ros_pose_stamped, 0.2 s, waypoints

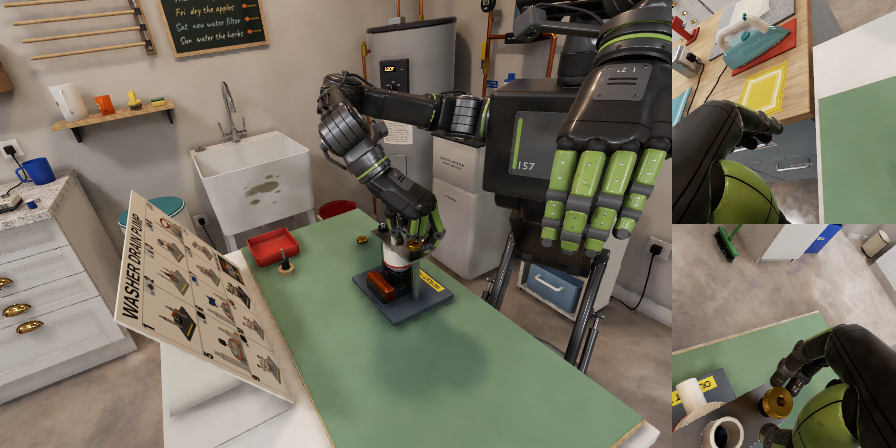R 461 -128 159, 0 0 -100, -19 98 0, 30, tips 14 24 124, 23 69 125, 6 69 125, -10 43 60, -21 40 56. L 526 94 305, 0 0 -100, -100 0 0, 96, tips 15 12 123, 21 -106 124, 4 -106 125, -13 -107 122, -28 -104 102. Base. Camera 911 131 496, -62 -61 -49, -64 76 -12
right_pose: {position: {x: 0.4606, y: -0.1281, z: 0.1585}, orientation: {x: -0.098, y: 0.995, z: -0.001, w: 0.001}}
right_gripper: {position: 0.0303}
right_thumb: {thumb_x: 0.0145, thumb_y: 0.0238, thumb_z: 0.1241}
right_index: {index_x: 0.0233, index_y: 0.0690, index_z: 0.1254}
right_middle: {middle_x: 0.0056, middle_y: 0.0693, middle_z: 0.1250}
right_ring: {ring_x: -0.0099, ring_y: 0.0427, ring_z: 0.0604}
right_little: {little_x: -0.0214, little_y: 0.0400, little_z: 0.0555}
left_pose: {position: {x: 0.5262, y: 0.0939, z: 0.3046}, orientation: {x: 0.707, y: -0.707, z: -0.001, w: 0.000}}
left_gripper: {position: 0.0960}
left_thumb: {thumb_x: 0.0150, thumb_y: 0.0120, thumb_z: 0.1231}
left_index: {index_x: 0.0211, index_y: -0.1056, index_z: 0.1242}
left_middle: {middle_x: 0.0040, middle_y: -0.1062, middle_z: 0.1253}
left_ring: {ring_x: -0.0126, ring_y: -0.1069, ring_z: 0.1215}
left_little: {little_x: -0.0282, little_y: -0.1044, little_z: 0.1022}
base: {forward: 0.0000, left: 0.0000, turn_left: 0.000}

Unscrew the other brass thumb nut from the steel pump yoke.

right_pose: {position: {x: 0.4592, y: -0.1267, z: 0.1595}, orientation: {x: 0.133, y: 0.991, z: 0.007, w: 0.005}}
right_gripper: {position: 0.0300}
right_thumb: {thumb_x: 0.0147, thumb_y: 0.0231, thumb_z: 0.1241}
right_middle: {middle_x: 0.0056, middle_y: 0.0693, middle_z: 0.1249}
right_ring: {ring_x: -0.0099, ring_y: 0.0417, ring_z: 0.0624}
right_little: {little_x: -0.0214, little_y: 0.0400, little_z: 0.0575}
left_pose: {position: {x: 0.5261, y: 0.0940, z: 0.3045}, orientation: {x: 0.707, y: -0.707, z: -0.001, w: 0.000}}
base: {forward: -0.0001, left: 0.0002, turn_left: 0.000}
